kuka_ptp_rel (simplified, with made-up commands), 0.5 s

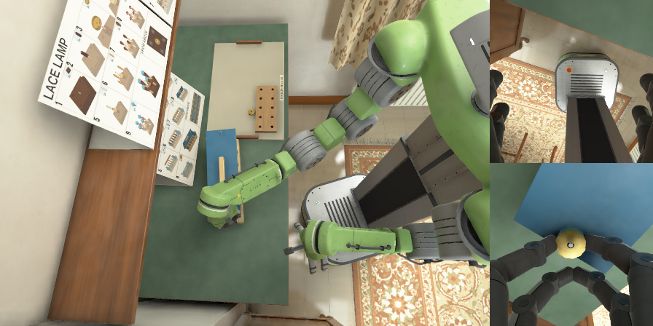R joints -17 19 52 38 127 139 -60, 607 -46 151, 0 0 -100, -92 -40 0, 20, tips 19 -18 145, 18 18 146, -18 6 146, -18 -3 146. L joints -16 -54 92 82 104 165 -150, 374 121 178, 1 0 -100, 0 -100 0, 126, tips 18 74 147, 18 -74 147, -18 -74 147, -18 74 147. Torso joints 758. Base. Camera 514 168 1213, -2 -34 -94, -96 27 -8

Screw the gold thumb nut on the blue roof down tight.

R: PTP_REL {A1 0.36, A2 5.51, A3 -9.12, A4 4.61, A5 -1.66, A6 2.59, A7 35.04}
R: GRIP(5.4)
L: PTP_REL {A1 0.01, A2 -0.07, A3 0.00, A4 0.09, A5 0.00, A6 0.00, A7 -0.01}
